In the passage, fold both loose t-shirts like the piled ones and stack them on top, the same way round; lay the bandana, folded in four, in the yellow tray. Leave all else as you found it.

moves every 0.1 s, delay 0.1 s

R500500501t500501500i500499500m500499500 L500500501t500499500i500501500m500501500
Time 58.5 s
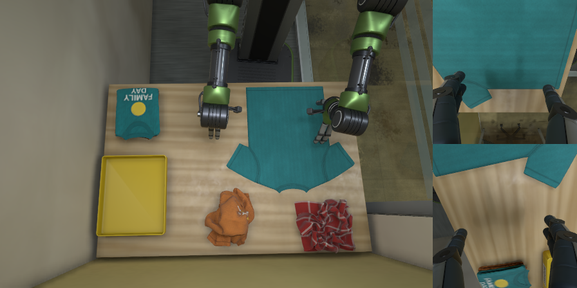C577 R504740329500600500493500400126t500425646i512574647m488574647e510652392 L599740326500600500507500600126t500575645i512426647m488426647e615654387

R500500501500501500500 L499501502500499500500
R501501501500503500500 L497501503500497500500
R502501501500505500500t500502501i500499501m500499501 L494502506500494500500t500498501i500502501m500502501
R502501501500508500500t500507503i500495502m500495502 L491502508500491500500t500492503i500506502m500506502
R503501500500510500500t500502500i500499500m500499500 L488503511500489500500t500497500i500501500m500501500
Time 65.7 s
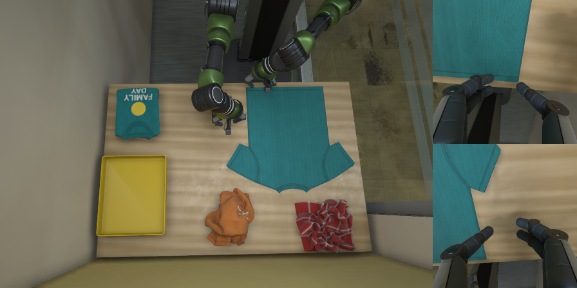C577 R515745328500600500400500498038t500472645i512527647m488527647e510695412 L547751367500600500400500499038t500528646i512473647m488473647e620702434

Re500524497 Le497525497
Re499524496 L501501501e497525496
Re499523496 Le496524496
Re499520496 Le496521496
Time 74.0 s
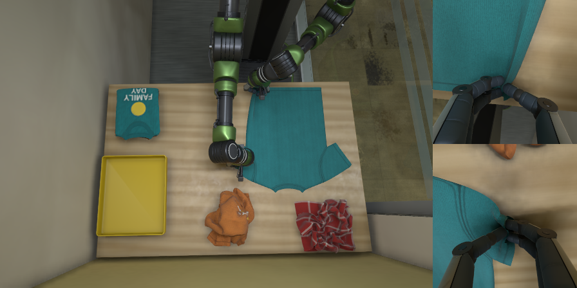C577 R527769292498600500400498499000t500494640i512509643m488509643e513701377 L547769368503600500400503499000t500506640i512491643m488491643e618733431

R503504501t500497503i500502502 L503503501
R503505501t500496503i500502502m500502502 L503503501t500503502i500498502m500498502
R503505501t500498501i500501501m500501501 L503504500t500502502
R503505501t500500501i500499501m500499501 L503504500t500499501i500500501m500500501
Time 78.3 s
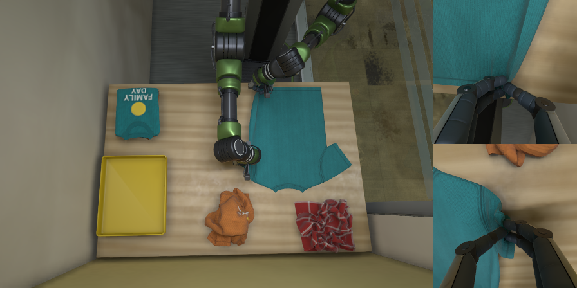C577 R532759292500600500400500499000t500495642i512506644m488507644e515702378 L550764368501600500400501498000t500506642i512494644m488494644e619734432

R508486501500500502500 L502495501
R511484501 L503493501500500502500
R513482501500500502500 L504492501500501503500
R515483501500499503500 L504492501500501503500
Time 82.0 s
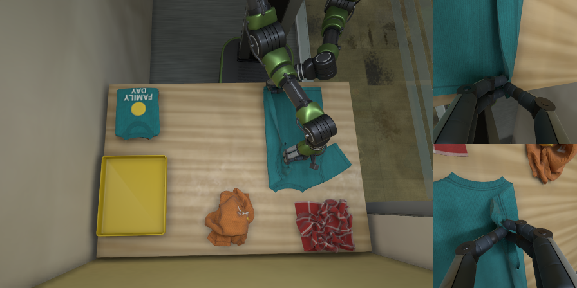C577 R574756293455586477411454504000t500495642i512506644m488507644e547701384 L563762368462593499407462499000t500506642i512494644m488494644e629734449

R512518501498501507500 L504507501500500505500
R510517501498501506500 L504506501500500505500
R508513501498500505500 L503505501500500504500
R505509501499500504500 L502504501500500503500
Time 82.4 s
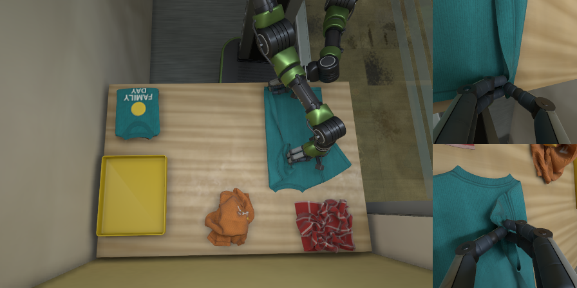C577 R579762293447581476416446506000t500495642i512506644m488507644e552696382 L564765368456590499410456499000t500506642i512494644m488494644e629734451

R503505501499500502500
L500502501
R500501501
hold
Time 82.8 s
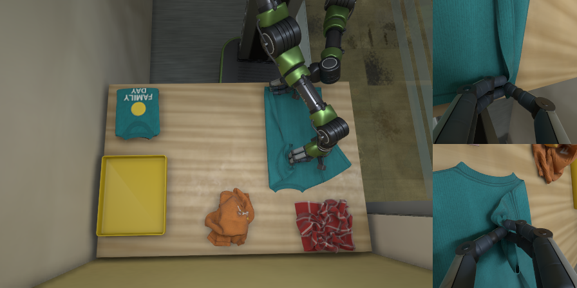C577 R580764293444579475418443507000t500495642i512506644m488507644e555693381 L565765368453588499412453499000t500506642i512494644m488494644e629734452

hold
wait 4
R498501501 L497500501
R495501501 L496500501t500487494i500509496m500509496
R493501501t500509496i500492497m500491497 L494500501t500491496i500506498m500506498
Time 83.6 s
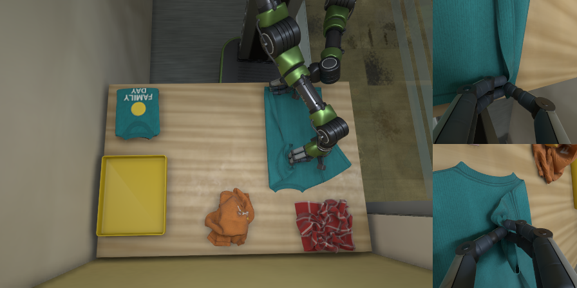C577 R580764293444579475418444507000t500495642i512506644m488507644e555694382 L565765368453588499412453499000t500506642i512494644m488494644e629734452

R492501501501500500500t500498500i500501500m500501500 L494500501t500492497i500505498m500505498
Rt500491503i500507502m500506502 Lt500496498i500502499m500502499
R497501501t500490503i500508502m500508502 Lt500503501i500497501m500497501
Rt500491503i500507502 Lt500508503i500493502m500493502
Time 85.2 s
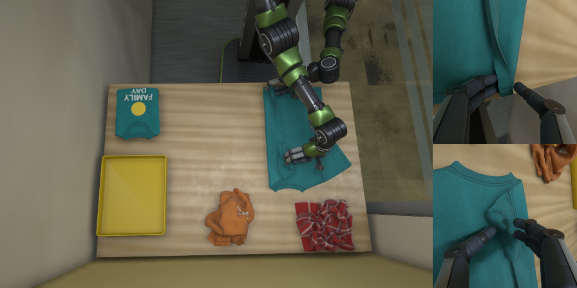C577 R579763293444579475418443506031t500475645i512523646m488523647e554694382 L564764368453588499412453499030t500525646i512477647m488477647e629734451

R509496501498500499500t500498500i500503500m500503500 L508498501t500503500i500497500m500497500
R516495502496499496500 L514496501500500498500
R522493503495498494500t500499500 L520495501500500497500
R526492503495497492500 L523494501500500496500i500499500m500499500
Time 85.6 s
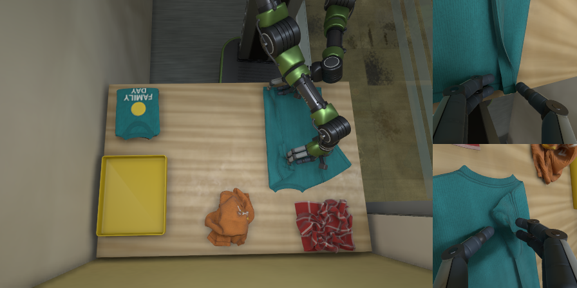C577 R583762293446580473416446507036t500473645i512527647m488526647e555696383 L568763368454589499411454499037t500528646i512474647m488474647e628734452

R526491503495497490500 L524493501500500495500
R524489504496497488500 L522490501500500493500
R521488506496497487500 L520488501500500491500
R517486507497497487500 L516487501500500490500
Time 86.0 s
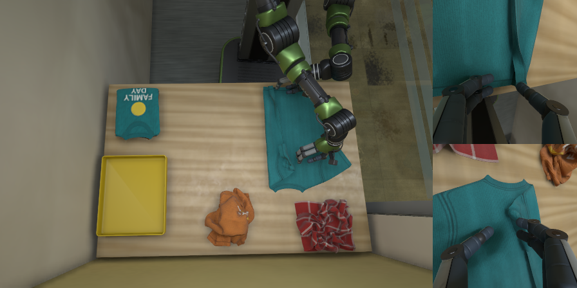C577 R593758294458584466410457507037t500472645i512527647m488527647e554701388 L576760368460592499408460499038t500528646i512473647m488473647e628734452

R513486507498497487500 L513488501500500489500
R509488506499497489500 L510490501500500491500
R506491505500498491500 L507493501500500493500
R503496504500499495500 L504496501500500495500
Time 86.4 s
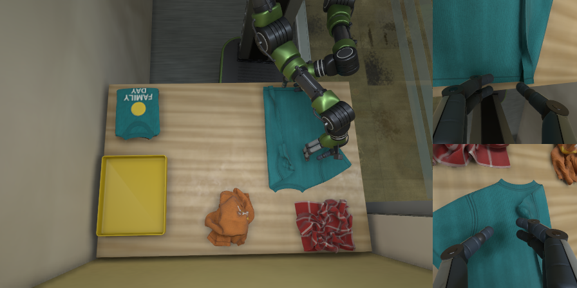C577 R598753296472589463404471504037t500472645i512527647m488527647e551706391 L581756368471596499404471499038t500528646i512473647m488473647e627734450

hold
R500500501
hold
hold
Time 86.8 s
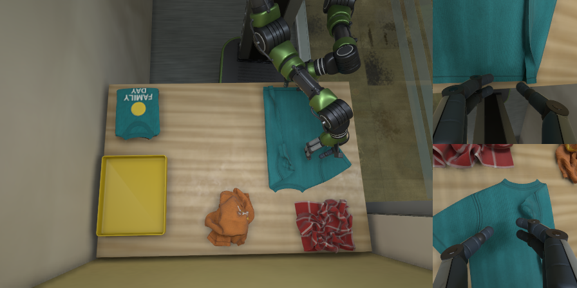C577 R598753296475589463403474504037t500472645i512527647m488527647e551706391 L582755369474597499403474499038t500528646i512473647m488473647e627734450

R496500500501500498500 L497500501500500498500
R492500500502499496500 L494500501500500496500
R486501499504499493500 L491500501500500493500
R482501499505499491500 L488501501500500491500
R478501498507499488500 L485501502500500488500
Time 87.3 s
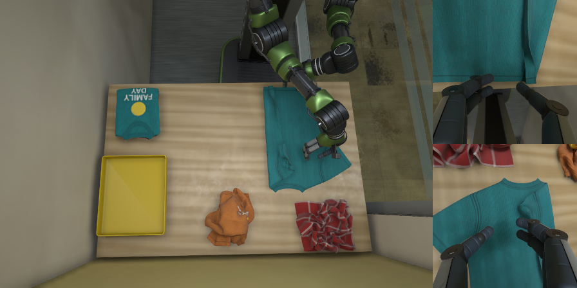C577 R596753296479591465402478502037t500472645i512527647m488527647e548707391 L581755369479598500402479499038t500528646i512473647m488473647e627734448

R475501498507498487500 L482501502500500487500
R473502498508498486500 L481501502500500486500
R472503498508498486500 L482502502500500487500
R472504498509499486500 L482502502500500487500
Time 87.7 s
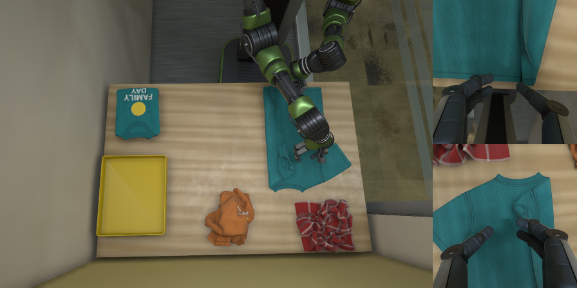C577 R588753295494596473400494499037t500472645i512527647m488527647e541709389 L575755369494600500400494498038t500528646i512473647m488473647e627734443

R473505498509499487500 L482503502500500488500
R473506499509499487500 L482504503500500488500
R473508499509498487500 L482506503500500488500
R472512500509498487500 L482510503500500488500
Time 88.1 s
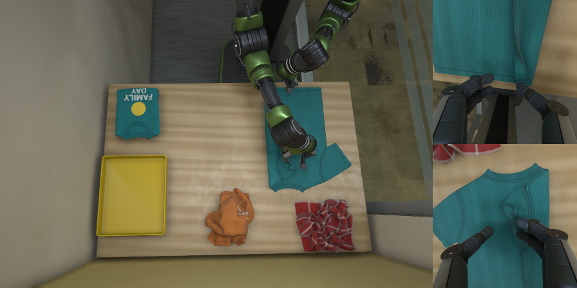C577 R579755295511598484401511498037t500472645i512527647m488527647e533709386 L569756369510599500401510499038t500528646i512473647m488473647e623734436

R475516500508499488500 L484515502500500490500
R483519500506499492500 L489518502500500493500
R492519500 L495518502
R498517501501500499500 L499515501
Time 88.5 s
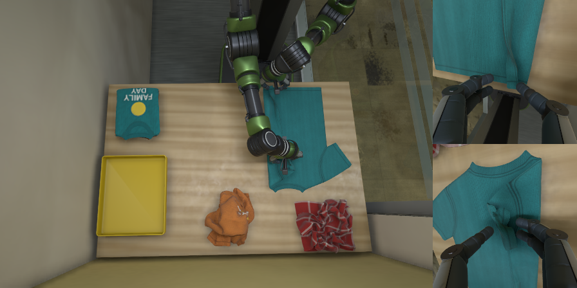C577 R570761294526596495403526498037t500472645i512527647m488527647e526706382 L564761370524597500403524499038t500528646i512473647m488473647e619734432

R501514501 L501512501
R501509501
hold
hold
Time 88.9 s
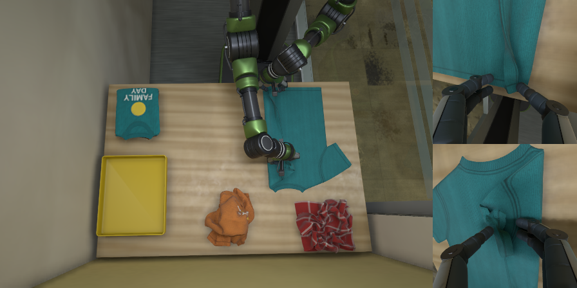C577 R570765295526596495403526498037t500472645i512527647m488527647e526706382 L564765370524597500403524498038t500528646i512473647m488473647e620734433

R500500501 L500501501
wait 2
R502500501 L502501501
R505500501 L503501501
R509500501 L506501501
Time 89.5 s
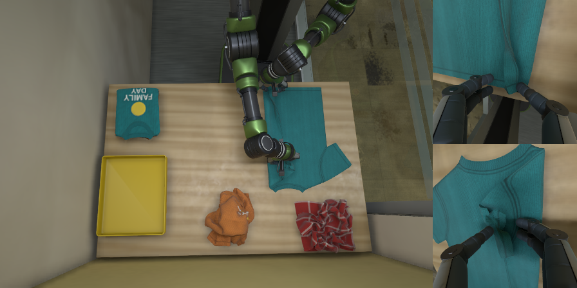C577 R571765295526596495403526498037t500472645i512527647m488527647e526706382 L564765370524597500403524499038t500528646i512473647m488473647e620734434

R511500501 L508501501
R514500501499500500500 L509501501
R516500501 L510501501
R518500501 L511501501
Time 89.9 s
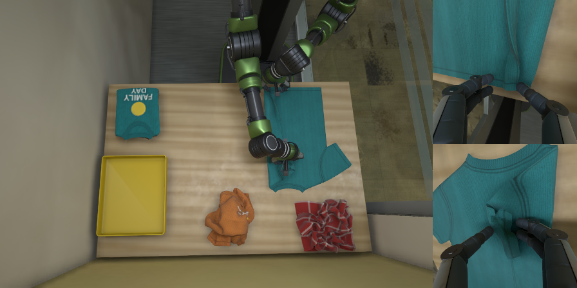C577 R575765295526596495403526498037t500472645i512527647m488527647e528705382 L567765370524597500403524499038t500528646i512473647m488473647e621734435

R518500500499500500500 L512501501
R518501501 L512501501
R518501501 L511501501
R517500501 L511500501
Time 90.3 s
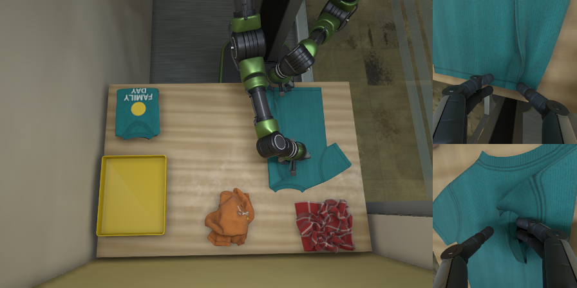C577 R581765295526596494403526498037t500472645i512527647m488527647e531704381 L571765370524597500403524499038t500528646i512473647m488473647e623734436

R517500501499500500500 L511500501
R518500501 L512501501
R518500501 L512502501
R517500501 L511501501
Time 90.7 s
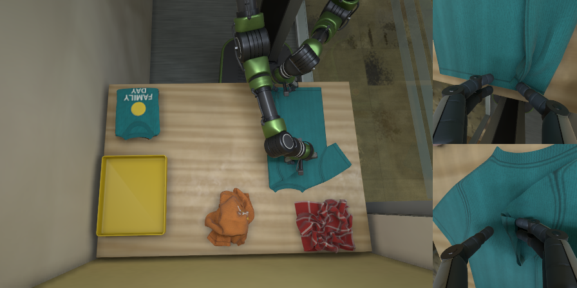C577 R588765295526596493403526497037t500472645i512527647m488527647e534702380 L576765370524597500403524499038t500528646i512473647m488473647e625734439

R517501502499500500500 L511501501
R517500502 L511501501
R517500501 L511501501
R516500501 L510501501
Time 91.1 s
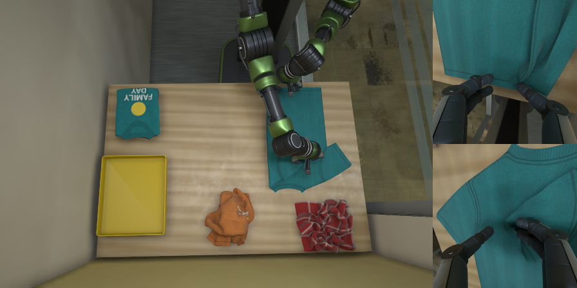C577 R595765295526596493403526497037t500472645i512527647m488527647e538701380 L580765370524597500403524499038t500528646i512473647m488473647e626734441

R515500501 L509501501
R511500501 L507501501
R508500501499500500500 L505501501
hold
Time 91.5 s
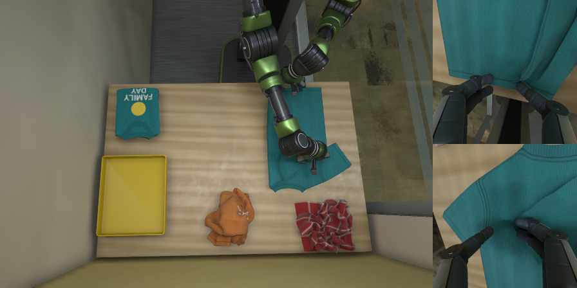C577 R599765295526596492403526497037t500472645i512527647m488527647e540699379 L582766370524597500403524499038t500528646i512473647m488473647e626734442

hold
hold
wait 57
R500493501 L500495501500500501500
R500486503499501501500 L500490501500500502500
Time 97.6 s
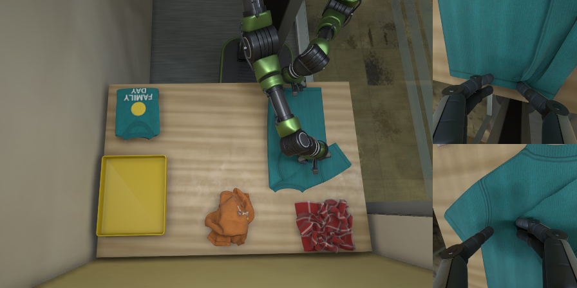C577 R599765295526596492403525497037t500472645i512527647m488527647e540699379 L583766370524597500403524499038t500528646i512473647m488473647e627734442

R499481505498501501500 L499486501500500503500
R495481509497501502500 L498486501500500504500
R484482512496501503500 L498486501500500505500
R472485516496501504500 L498488500500500505500
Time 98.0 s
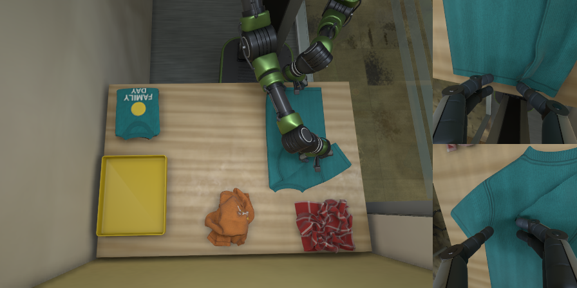C577 R599759296524596489403524497037t500472645i512527647m488527647e539703383 L583761371521598500402521499038t500528646i512473647m488473647e626734442

R458488520497501504500 L498491500500500505500
R450490523497500505500 L497493500500500504500
R444493525498500505500 L498495500500500504500
R444495525498500505500 L498496500500500504500
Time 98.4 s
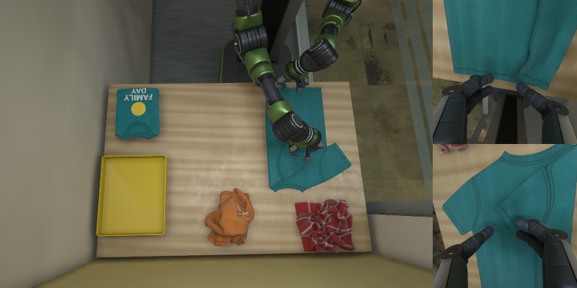C577 R586754302519597485402519497037t500472645i512527647m488527647e533714393 L582757370514599500401515499038t500528646i512473647m488473647e626734441

R447498525499501505500 L499497500499500504500
R452500525500501505500 L499498501499500504500
R455501526500500505500 L498498501500500504500
R457501526500500505500 L499499501500500503500
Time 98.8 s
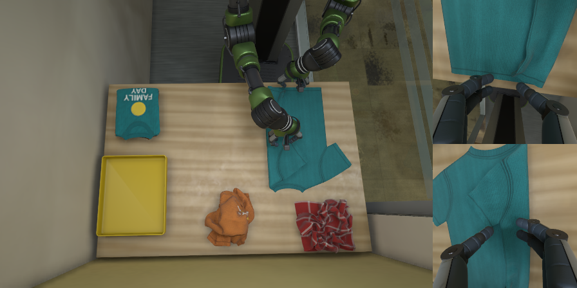C577 R567752311514597482401513498037t500472645i512527647m488527647e525722403 L581756370510600500400509499038t500528646i512473647m488473647e626734442

R457501527500500505500 L499499500500500503500
R457501528501501505500 L499499500500500503500
R458501529501500505500 L499499500500500504500
R459501529500500505500 L499500500500500504500
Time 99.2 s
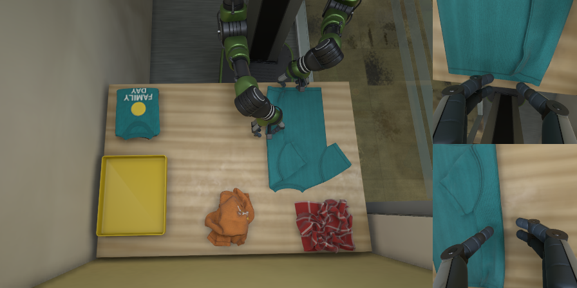C577 R549752322507598482400507498037t500472645i512527647m488527647e519728414 L580755370505600500400505499038t500528646i512473647m488473647e626734442

R462500528500500504500 L499500500
R467500525500501504500 L499500500500500502500
R475500520
R482501515501500503500 L500501501500500502500
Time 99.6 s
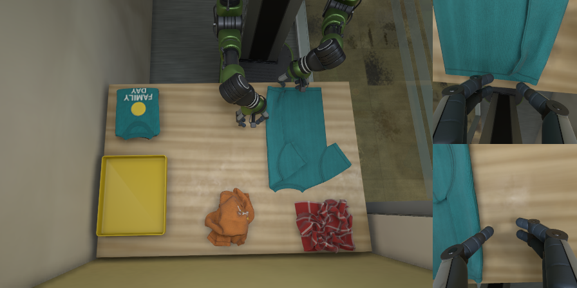C577 R536752330503598482400503498037t500472645i512527647m488527647e516730420 L580755370502600500400502499038t500528646i512473647m488473647e627734443

R489501509
hold
hold
hold
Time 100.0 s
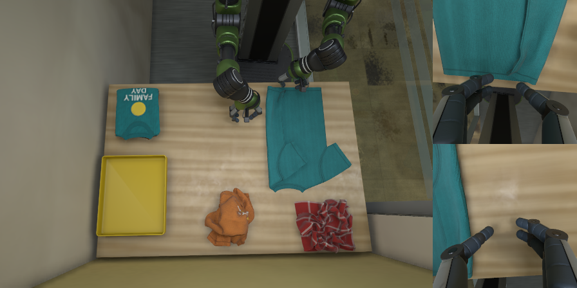C577 R532752334501598483400500498037t500472645i512527647m488527647e515731423 L580755370500600500400500499038t500528646i512473647m488473647e627734443

L499501500500500497500
L497502500500500494500
L495504499500500490500
L493506499500500487500
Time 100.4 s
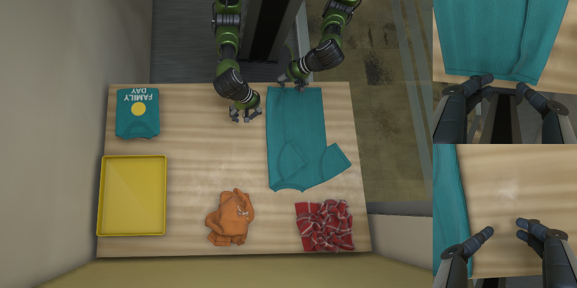C577 R531752334500599483400500498037t500472645i512527647m488527647e515731423 L579755370504600500400504499038t500528646i512473647m488473647e626734442

L492509499499500485500
L491512499499500485500
L492514499500500487500
L493515500500500490500
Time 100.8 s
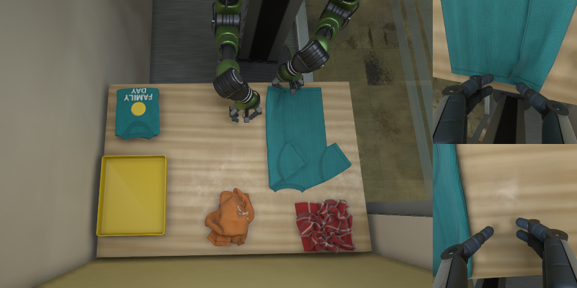C577 R531752334500599483400500498037t500472645i512527647m488527647e515731423 L577759369522597500403522499038t500528646i512473647m488473647e624734437

L495515500500500493500
L496515500500500495500
L497513500
L498511501
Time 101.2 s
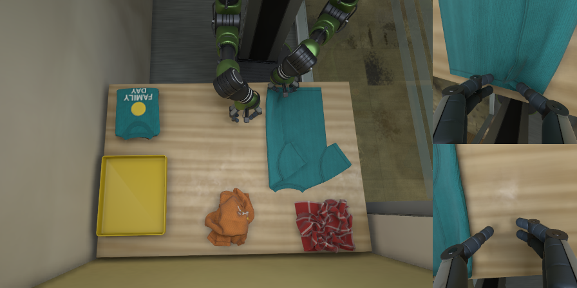C577 R531752334500599483400500498037t500472645i512527647m488527647e515731423 L575764369531595501405531499038t500528646i512473647m488473647e622734435

hold
hold
hold
L499501501
L497501501
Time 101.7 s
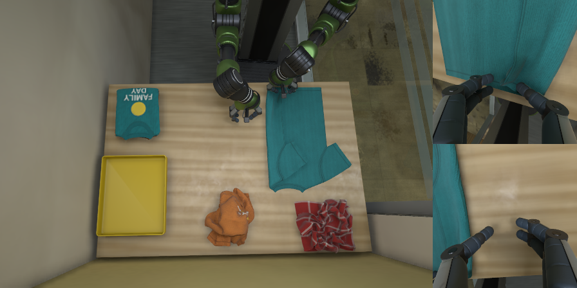C577 R531752334500599483400500498037t500472645i512527647m488527647e515731423 L575766369531595501405531499038t500528646i512473647m488473647e622734435

L494501501
L492501501
L490501501
L489501501
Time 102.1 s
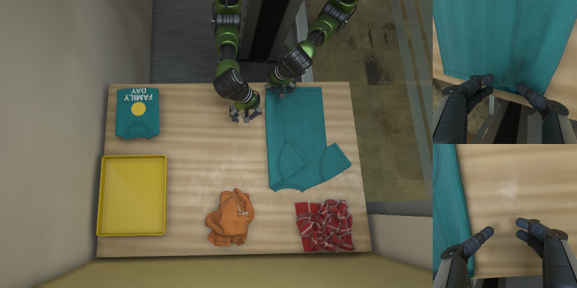C577 R531752334500599483400500498037t500472645i512527647m488527647e515731423 L573766369531595500405531499037t500528646i512473647m488473647e621734435

L488501501
L488501502t500501500
L489501502
L491501501
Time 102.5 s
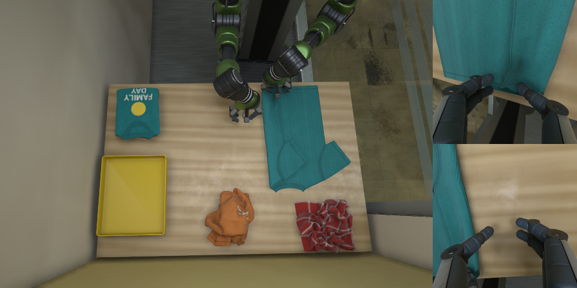C577 R531752334500599483400500498037t500472645i512527647m488527647e515731423 L568766369531595501405531499037t500527646i512473647m488473647e619734433

L493501501
L494501501499500501500t500502500
hold
hold
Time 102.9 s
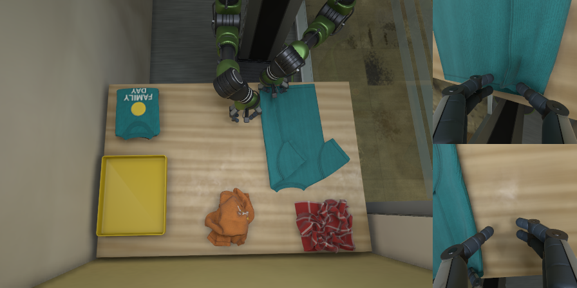C577 R531752334500599483400500498037t500472645i512527647m488527647e515731423 L566766369531595500405531498038t500528645i512473647m488473647e618734432

L500501501500500500500
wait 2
L501497500500500501500
L501492500500500503500
L501487500501500506500
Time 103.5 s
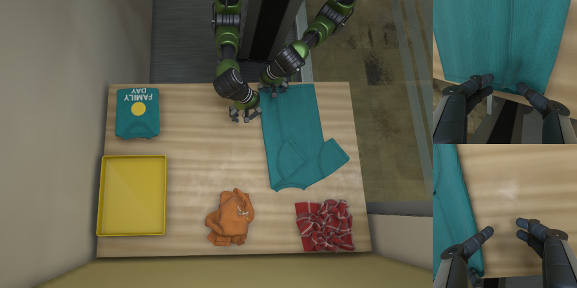C577 R531752334501599483400500498037t500472645i512527647m488527647e515731423 L566765369529596500404529498039t500529645i512473647m488473647e618734432

L502483500501500509500t500499500
L507480498500500512500
L512479495500500514500
L516481493500500514500
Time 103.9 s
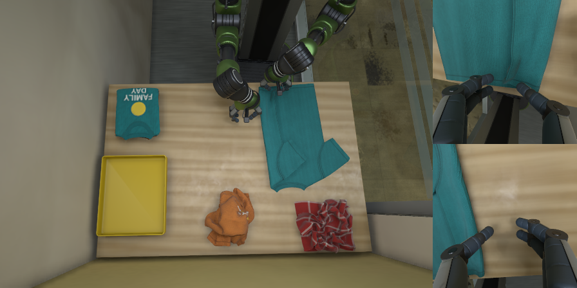C577 R531752334501599483400500498037t500472645i512527647m488527647e515731423 L567759368519598500402519499038t500528645i512473647m488473647e620734433

L518484492500500513500
L517489492500500511500
L514493494500500508500
L508497497
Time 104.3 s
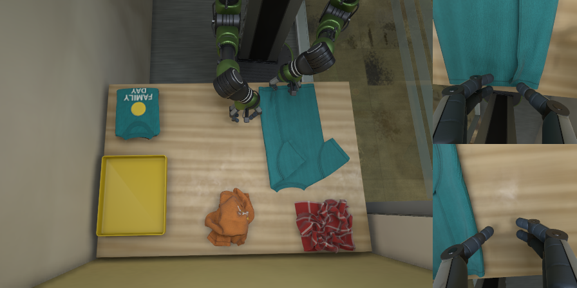C577 R531752334501599483400500498037t500472645i512527647m488527647e515731423 L572753365503600501400503499038t500528645i512473647m488473647e623734435

hold
L501500500
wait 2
L500501501
hold
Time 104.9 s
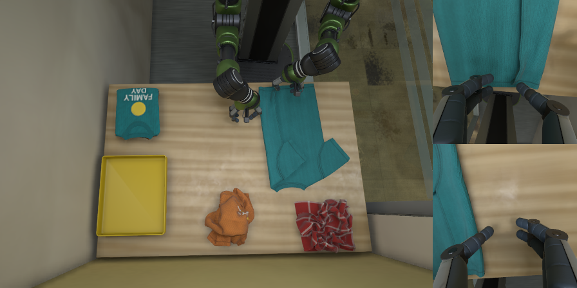C577 R532752334500599483400500498037t500472645i512527647m488527647e515731423 L574752365501600501400501499038t500528645i512473647m488473647e623734435

R501501503 L503501499
R501501507 L508500495
R502501513i500499500m500499500 L515498489t500499500i500501500m500501500
R503500519501500500500 L523497482499499501500
R506500524502500500500t500502500i500498500m500498500 L531497476t500498500i500502500m500502500
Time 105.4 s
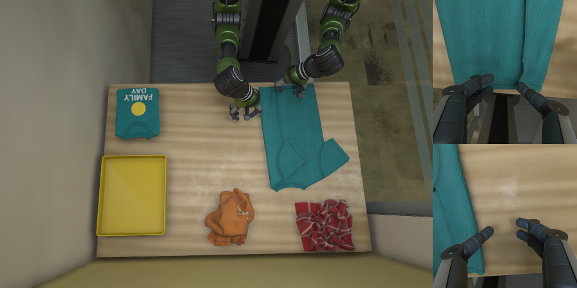C577 R532752337500599483400500498037t500472645i512527647m488526647e515731425 L577752362500600500400500499037t500528645i512473647m488473647e623734434

R510500528503500500500t500506499i500496499m500496499 L536497471499498500500t500495499i500504499m500504499
R514501529503500500500t500502500i500499500m500499500 L538496467t500498500i500502500m500502500
R516501529503500500500 L539497466500498500500
R518501527503500500500t500499500i500500501m500500501 L539498464
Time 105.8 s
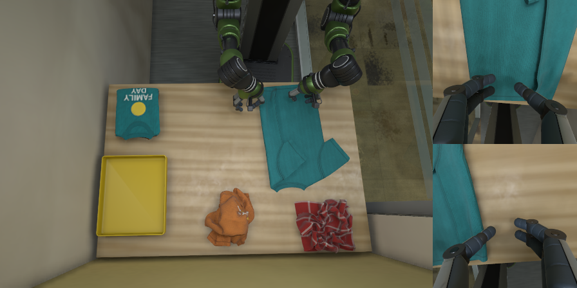C577 R536752346500599486400500499031t500476645i512524646m488524646e516733432 L590751351500600500400500497031t500525645i512476646m488476646e623733429

R520501525503500500500 L537500463
R524501523503500500500t500502500i500499500m500498500 L537501461499499499500t500498500i500502500m500502500
R528501522504499500500t500506499i500496499m500496499 L537502458499498499500t500495499i500504499m500504499
R534502521504498500500t500501500i500498499m500497499 L537502455t500498500i500501500m500502500
